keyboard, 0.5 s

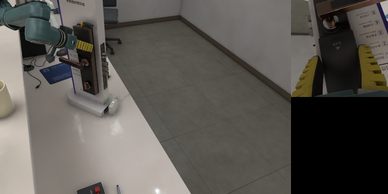R -237 471 863, 37 57 74, -89 0 45, 69. Base. Camera 840, 3 65 76, 100 -5 0

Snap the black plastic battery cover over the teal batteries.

> a3 r5 s2 x8
